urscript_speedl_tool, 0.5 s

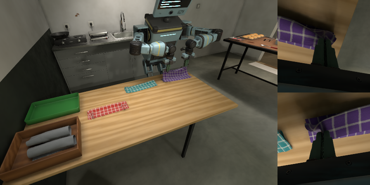R 255 580 1146, -2 100 5, 94 0 34, 3. L 445 572 1225, -3 100 6, 94 1 35, 3. Base. Camera 681, -2 59 81, 100 4 0

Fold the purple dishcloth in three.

speedl(in_tool([-0.003, -0.006, 0.030, 0.00, 0.00, 0.08]), a=5) # right
rq_move(242) # right
speedl(in_tool([-0.019, -0.005, 0.034, 0.00, 0.00, 0.08]), a=5) # left
rq_move(242) # left
set_base([0.000, 0.000, 0.000])
